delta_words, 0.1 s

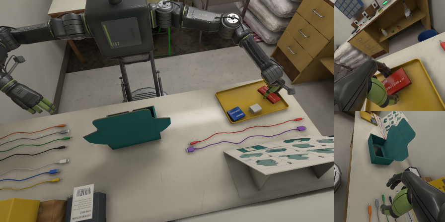R -554 584 390, -1 100 0, 89 1 -45, 49, tips 15 15 125, 24 79 125, 6 79 126, -10 40 66, -22 39 59. L 514 732 540, 0 100 0, -86 0 -51, 54, tips 15 -12 125, 24 -81 126, 6 -81 125, -10 -40 66, -21 -39 60. Base. Camera 755, -4 85 52, 100 5 0

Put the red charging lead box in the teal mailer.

R right 0 open 1t500500500i500500500m500500500r500500500l500499500 L left 1 down 2 tipaway 0t500500500i500500500m500501500r500500500l500500500 B500500500
